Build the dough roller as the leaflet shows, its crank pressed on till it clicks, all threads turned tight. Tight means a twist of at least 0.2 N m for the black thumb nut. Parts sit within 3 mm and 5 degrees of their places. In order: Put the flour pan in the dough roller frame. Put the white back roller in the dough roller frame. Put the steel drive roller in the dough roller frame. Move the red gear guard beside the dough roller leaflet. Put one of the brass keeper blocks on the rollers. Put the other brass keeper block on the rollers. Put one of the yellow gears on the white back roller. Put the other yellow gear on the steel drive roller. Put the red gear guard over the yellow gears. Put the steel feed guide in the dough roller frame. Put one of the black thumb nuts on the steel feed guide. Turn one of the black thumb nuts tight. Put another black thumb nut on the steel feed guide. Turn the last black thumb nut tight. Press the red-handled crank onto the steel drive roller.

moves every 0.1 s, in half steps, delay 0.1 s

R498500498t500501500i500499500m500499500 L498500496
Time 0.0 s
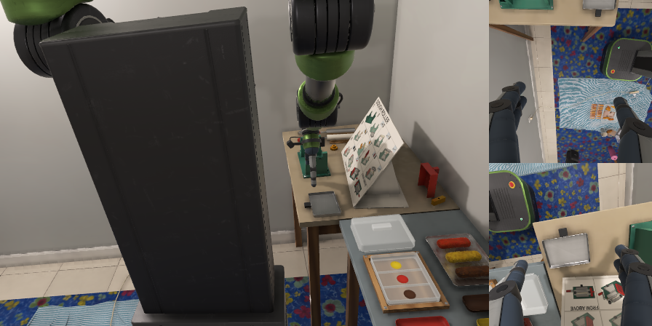C530 R543683531500600500508500600126t500425646i512574647m488574647e538596469 L479634557500600500492500400126t500575645i512426647m488426647e453548498

R482506495502500500500t500509500i500491500m500491500
R459516491504502500500t500512500i500488500m500488500
R429530483508502497500t500511500i500489500m500489500
R404540475510504497500t500510499i500490499m500490499
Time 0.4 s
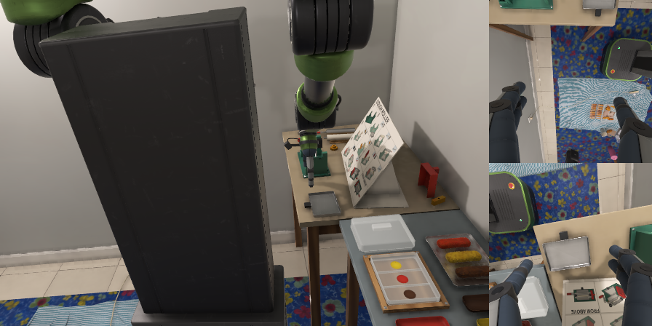C530 R540684531500600501509499600111t500435646i512563647m488563647e536597468 L479634557500600500492500400126t500575645i512426647m488426647e453548498

R385546464512506497500t500511500i500489500m500489500
R376546457514506499500t500511500i500489500m500489500
R374546447512508501500t500512500i500488500m500488500
R375544441512508501500t500511500i500489500m500489500
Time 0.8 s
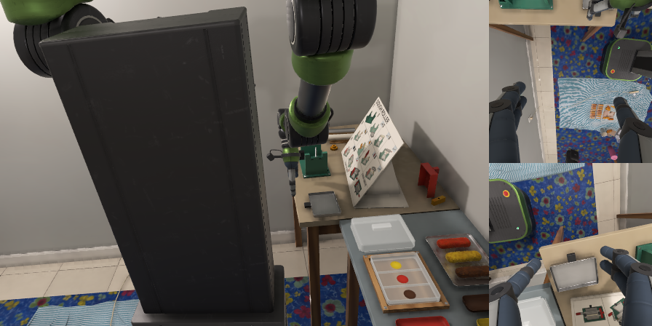C530 R523691526502600507511493599086t500448646i512551647m488551647e529604460 L479634557500600500492500400126t500575645i512426647m488426647e453548498

R379542431510508503500t500511500i500489500m500489500
R384538424510508503500t500512500i500488500m500488500
R389534416508508503500t500512500i500488500m500488500
R393530410506510506500t500512500i500488500m500488500
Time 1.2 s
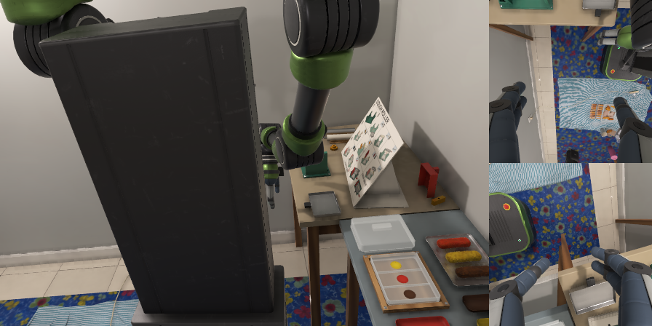C530 R503697516501599513516487598058t500462646i512537647m488537647e523611448 L479634557500600500492500400126t500575645i512426647m488426647e453548498

R398526401504510506500t500506499i500496499m500496499
R404522395504510506500t500519494i500485496m500485496
R414520390502510506500t500505499i500496499m500496499
R421516387500510506500t500516495i500487497m500487497
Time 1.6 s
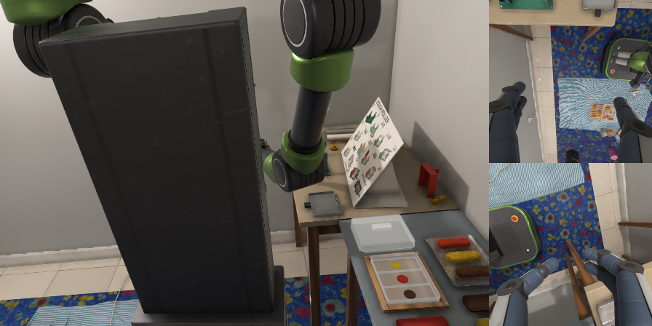C530 R487701501500599516522484596029t500478643i512524645m488524645e521617434 L479634556500600500492500400126t500575645i512426647m488426647e453548498

R434512399500510506500t500494503i500503502m500503502
R450508415498508506500
R468506442
hold
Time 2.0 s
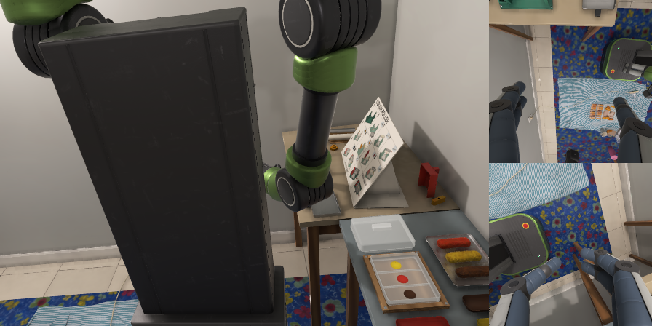C530 R477703485498599516527485595031t500476645i512524646m488524646e522621421 L479634556500600500492500400126t500575645i512426647m488426647e453548498

hold
R496500496
hold
hold
hold
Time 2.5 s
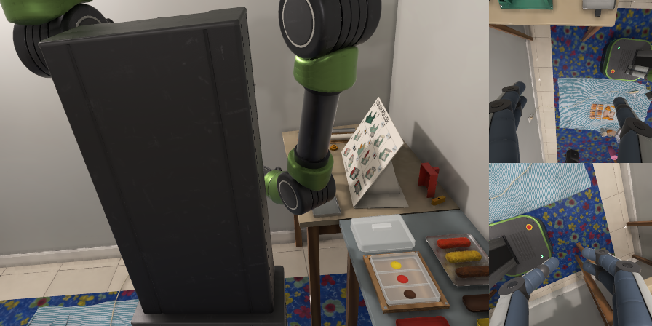C530 R476703483497599516528486595035t500474646i512525647m488525647e523622419 L479634556500600500492500400126t500575645i512426647m488426647e453548498

R498494500e502492498 L498492498e500490500
R498484500e502482498 L498482500e500480500
R498478500e502474498 L498476500e500474500
R498482498e502480498 L498482498e500480500
hold
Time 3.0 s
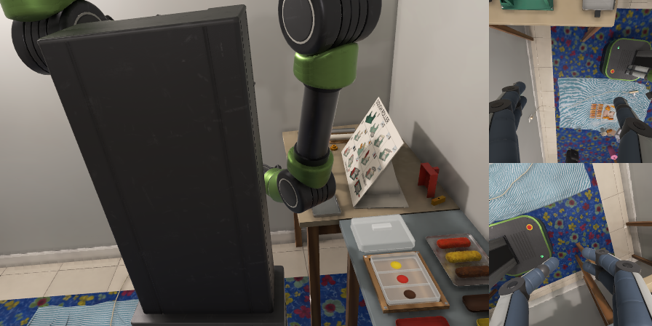C530 R476701483497599516528486595035t500474646i512525647m488525647e523620419 L479632557500600500492500400126t500575645i512426647m488426647e453546498

hold
hold
hold
B502501497
B507504486
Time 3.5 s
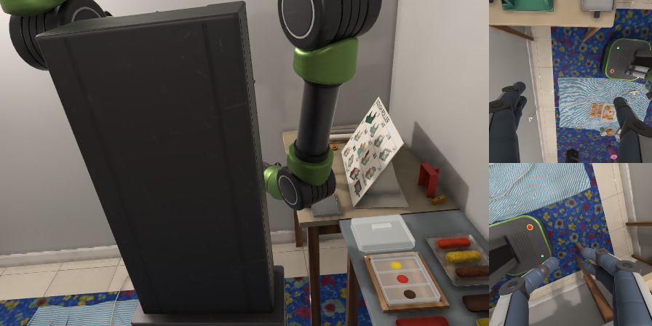C530 R476699483497599516528486595035t500474646i512525647m488525647e523618419 L479631556500600500492500400126t500575645i512426647m488426647e453545498

R498502500 B516509470
B526513454
B534517442
B539519432
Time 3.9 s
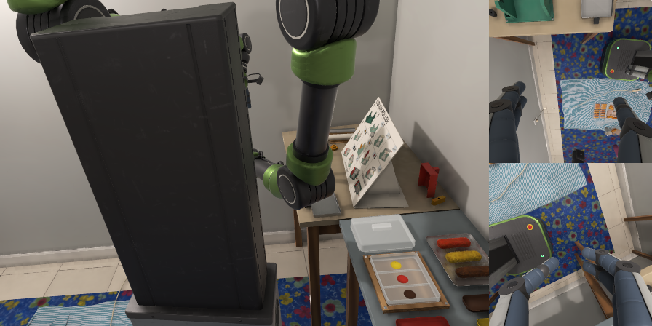C530 R481699487499599516535485593035t500474646i512525647m488525647e522618421 L489630560500600500484500401126t500575645i512426647m488426647e459545506

B541520427
B541519427
B538519432
B533517440
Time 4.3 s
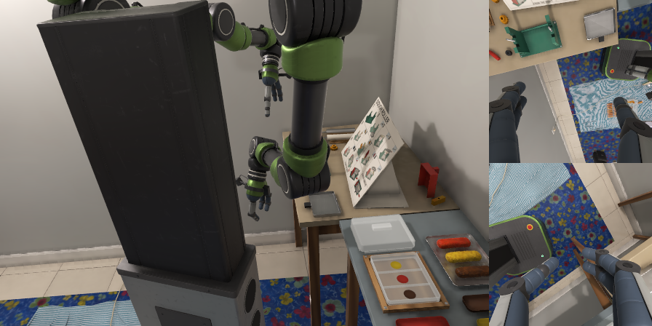C530 R495699503502599515553486584035t500474646i512525647m488525647e523618428 L518631573500600500465500406126t500575645i512426647m488426647e477545524

B526514452
B518509467
L497496492 B509505483
B503503492
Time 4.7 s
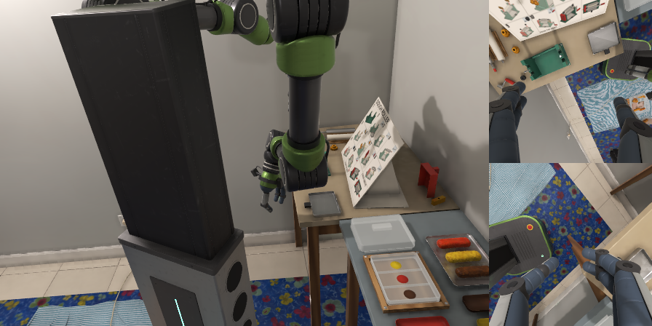C530 R507700511504599515564486576035t500474646i512525647m488525647e523618433 L540631578500600499452499412126t500575645i512426647m488426647e493544534

B501505490
B503511480
B506517469
B509522460
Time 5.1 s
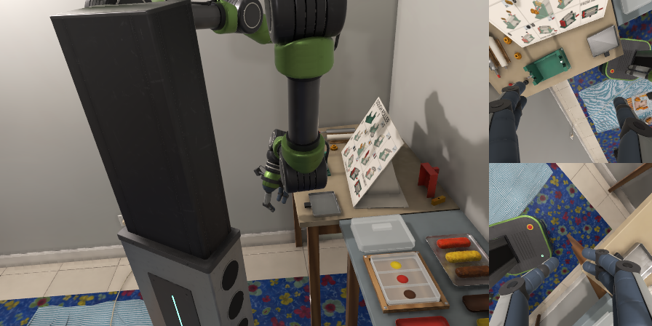C530 R509699510504599515567486573035t500474646i512525647m488525647e522618433 L544630576500600500449500414126t500575645i512426647m488426647e495545535

B511526452
B513530444
B514534436
B517539426
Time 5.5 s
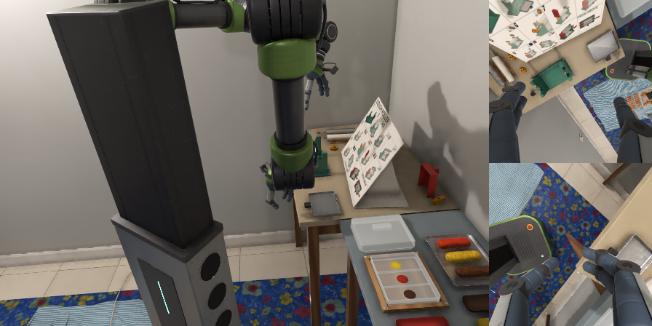C530 R513699514506599514575486564035t500474646i512525647m488525647e517618434 L556631575500600500438499421126t500575645i512426647m488426647e502545539

B517546415
B512550413
L403510463493500511500 B507554415
L373534443 B503558412
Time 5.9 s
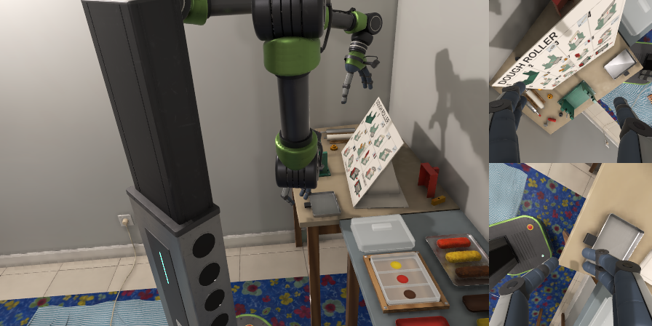C530 R528700517508599512588487546035t500474646i512525647m488525647e512619436 L597627573508600504423508437126t500575645i512426647m488426647e522537545

L336558428488498529500 B507555407
L308592422 B514549411
B517543416
L453550485497498516500 B524541414
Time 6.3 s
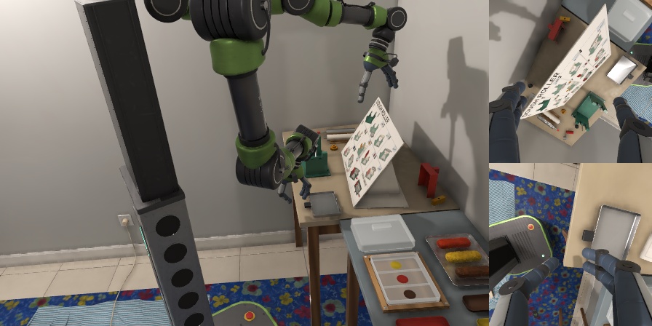C530 R525698517514599510596484524035t500474646i512525647m488525647e494619441 L601625554507600501410507457126t500575645i512426647m488426647e532539545

L492526525 B529536413
L483500547496500498500 B530532418
L470494534 B523533428
L465486509500502500500 B513534439
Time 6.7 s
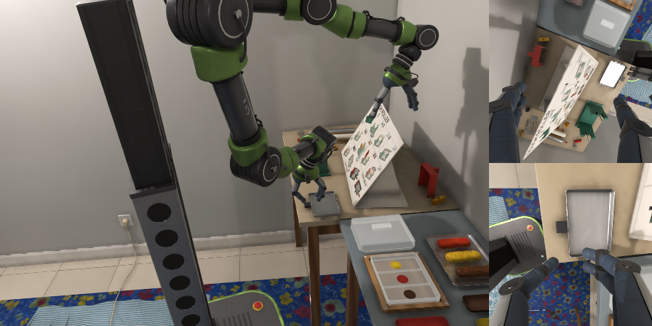C530 R541699515514599507599486501035t500474646i512525647m488525647e493618454 L615633533499600500402499478126t500575645i512426647m488426647e548545545

L451480484 B505533447
B499529451
L390510472505500512500 B498523459
L425510490 B499515472
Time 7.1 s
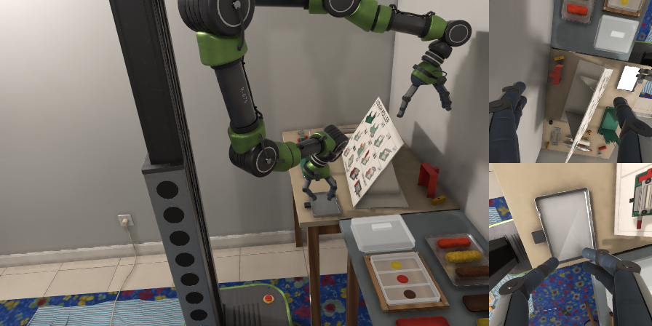C530 R548700516515599504598486485035t500474646i512525647m488525647e486619457 L630630522503600499400503495126t500575645i512426647m488426647e560540538

L477516512 B500506486
L517518519 B501502493
L515506511498500502500
L486488497500502502500
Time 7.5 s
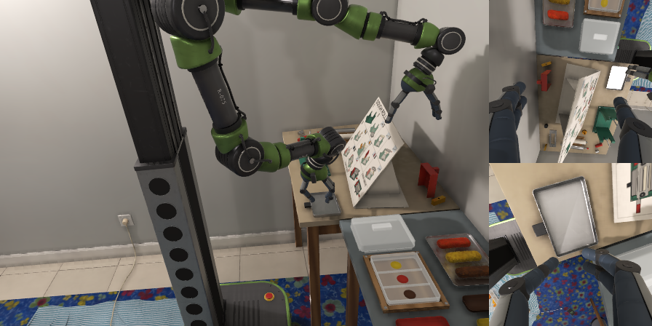C530 R548700513515599504597486479035t500474646i512525647m488525647e486619461 L622632516499600500400499500126t500575645i512426647m488426647e561546536

L471478490
L477484494500500498500
L492500503500500498500
L502506506
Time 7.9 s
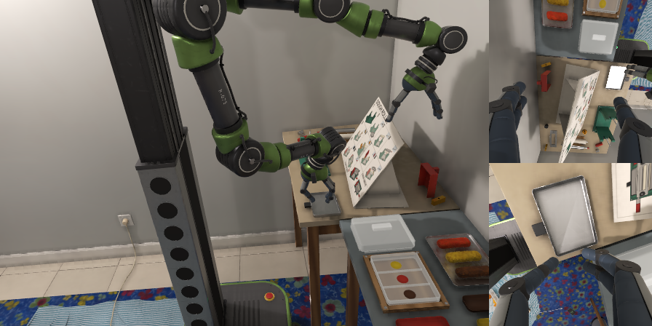C530 R546699512516599504597485479035t500474646i512525647m488525647e485619460 L620630514499600500400499501126t500575645i512426647m488426647e561544536

L500504502500500498500
hold
hold
hold
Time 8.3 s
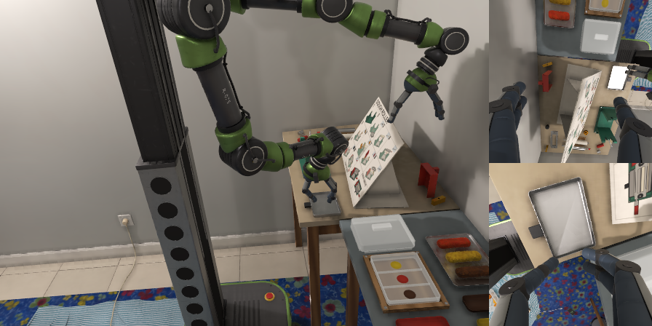C530 R548699513515599504597486479035t500474646i512525647m488525647e486619461 L622631515499600500400499501126t500575645i512426647m488426647e562543536

hold
R487508517498494502500
R470516534496486504500
R454524556493478509500
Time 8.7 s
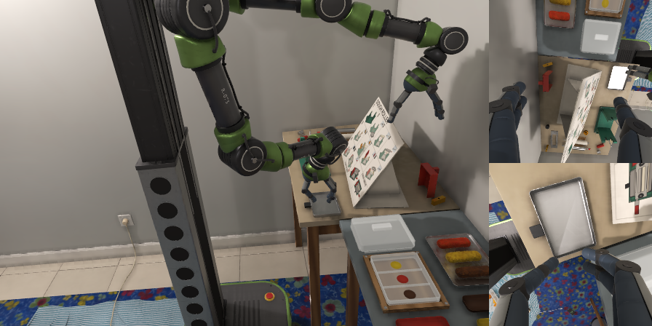C530 R548700513515599504597486480035t500474646i512525647m488525647e486619461 L622631515499600500400499501126t500575645i512426647m488426647e562543536

R447528568493474511500
R451526566493476511500
R460522553495480508500
R472514532
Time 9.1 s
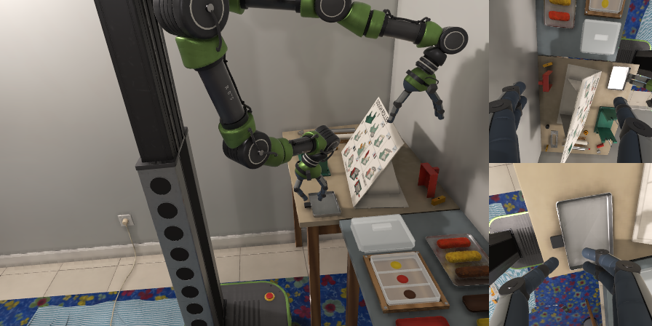C530 R540703523510599501599490492035t500474646i512525647m488525647e490617467 L622631515500600500400500501126t500575645i512426647m488426647e562543536

hold
hold
hold
hold
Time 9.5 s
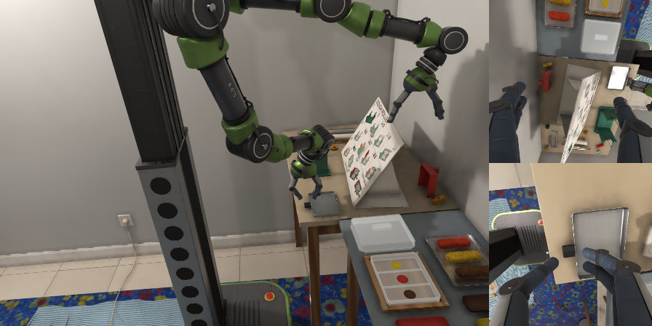C530 R537705527508600500600492498035t500474646i512525647m488525647e492616471 L622631515500600500400500501126t500575645i512426647m488426647e562543536

hold
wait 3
R496502496
hold
hold
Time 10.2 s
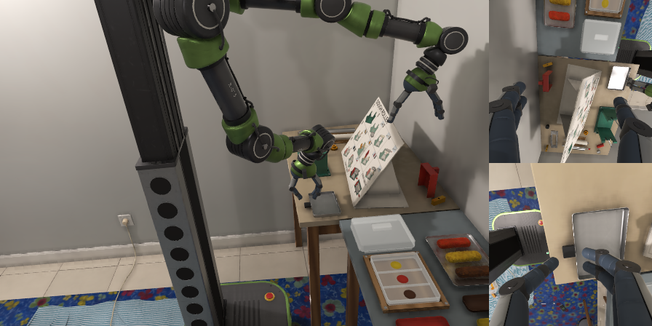C530 R537705527508600500600492498035t500474646i512525647m488525647e492616471 L622631515500600500400500501126t500575645i512426647m488426647e562543536

hold
hold
R498518498500498500500
R498532498498496500500
R498542498
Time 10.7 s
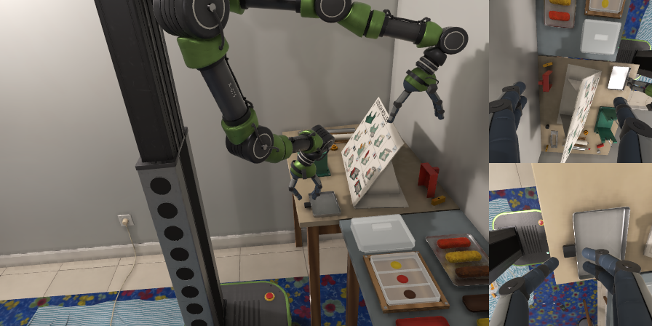C530 R537706527508600500600492498035t500474646i512525647m488525647e492616471 L622631515500600500400500501126t500575645i512426647m488426647e562543536

R498542498
R500538498
R500534498
R500524496
